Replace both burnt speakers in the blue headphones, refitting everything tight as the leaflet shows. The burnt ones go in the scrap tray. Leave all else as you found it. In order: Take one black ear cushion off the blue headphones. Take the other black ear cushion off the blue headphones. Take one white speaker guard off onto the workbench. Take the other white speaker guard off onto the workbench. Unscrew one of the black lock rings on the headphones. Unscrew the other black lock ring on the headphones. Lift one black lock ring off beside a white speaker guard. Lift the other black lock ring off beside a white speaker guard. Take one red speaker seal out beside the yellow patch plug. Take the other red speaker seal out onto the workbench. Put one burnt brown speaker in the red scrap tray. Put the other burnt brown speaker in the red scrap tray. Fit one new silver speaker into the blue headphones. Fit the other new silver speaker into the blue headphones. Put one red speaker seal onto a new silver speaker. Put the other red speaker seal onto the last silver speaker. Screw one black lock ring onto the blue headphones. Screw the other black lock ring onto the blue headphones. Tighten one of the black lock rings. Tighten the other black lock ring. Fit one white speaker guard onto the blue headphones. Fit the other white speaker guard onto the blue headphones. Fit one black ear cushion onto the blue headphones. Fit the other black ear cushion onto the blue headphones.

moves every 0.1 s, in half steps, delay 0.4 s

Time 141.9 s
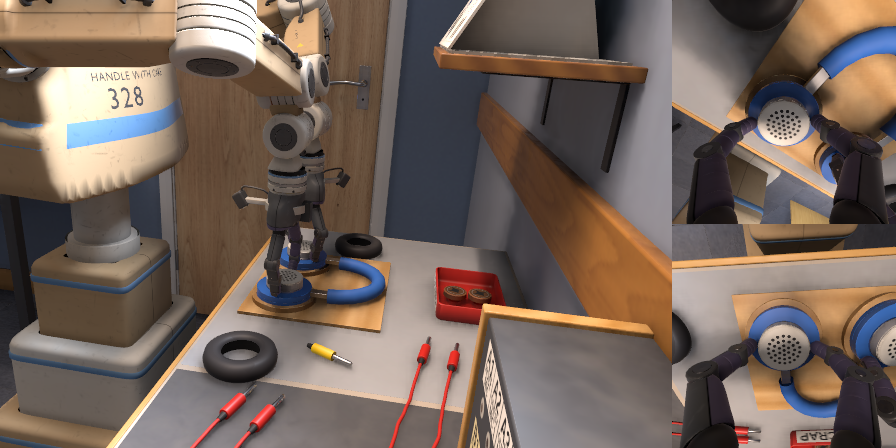C519 R486597449500600500525500597063t500460645i500540646e467502405 L492597483500600500554500416063t500540645i500460646e485494526

R497480500t500488500i500512500 L497482500t500511500i500488500
R497464494500494500500t500479500i500522500 L503466506500496500500t500521500i500477500
R491462466500464500500t500480500 L528462526500476500500t500520500
R484468433499430501500 L552468549500456500500t500513500
R479480409499410501500 L571480564500444500500i500495500
R476490403500408500500 L577492570500442500500
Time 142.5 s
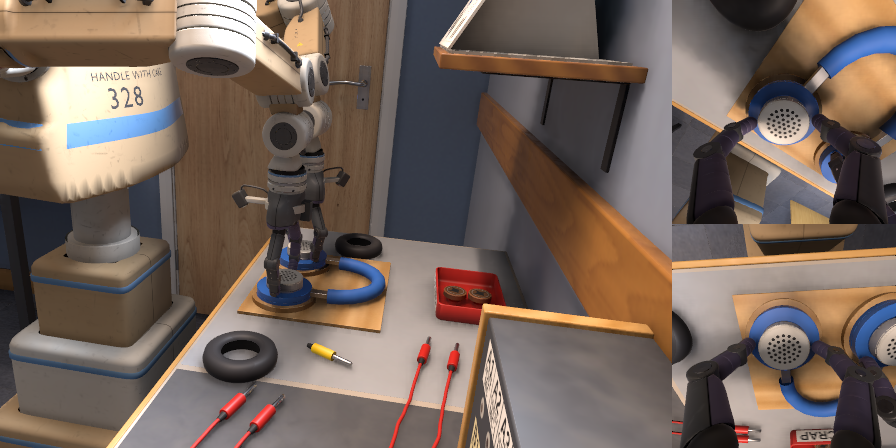C519 R486595449500600500525500597070t500456646i500543647e467501405 L492595482500600500554500416068t500543646i500458646e485493527

R474498399500408500500e467476419 L578500571500442500500
R476498397499406501500 L577504570501442499500
R475500402499408501500 L558512555501442499500
R478504407499408501500 L538518539501446499500
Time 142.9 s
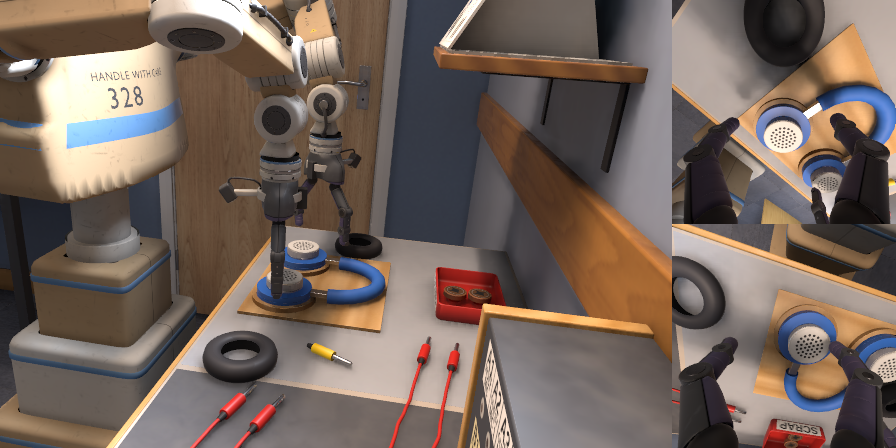C519 R484589437500600500483500599109t500437646i500562647e465495394 L502589491500600500574500433109t500564646i500438646e487490535

R481512424499408499500 L518514519500466500500
R487518449499414499500e481516465 L506504508
R492514473499444501500e492516482
R496504493499478501500e500510494 L497498500501500499500
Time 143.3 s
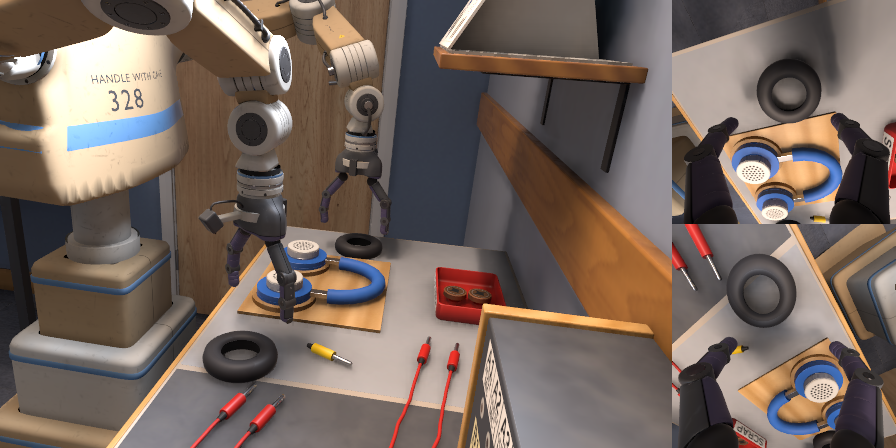C519 R479589416500600500426500567110t500436646i500563647e457490376 L517591504500600500595500469110t500564646i500437647e489494544

hold
hold
L497498503
hold
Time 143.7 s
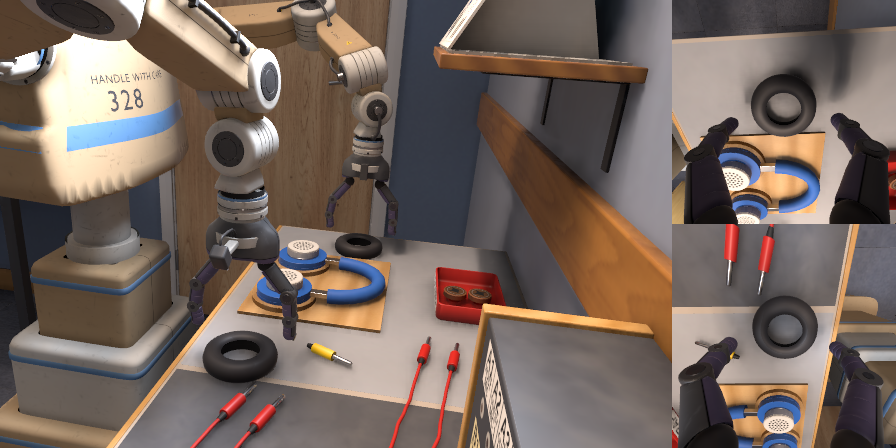C519 R477593404500600500402500518110t500436646i500563647e451492368 L520593507499600500599501484110t500564646i500437647e489497545

hold
hold
R497522500 L496522502
R497544500 L496544502
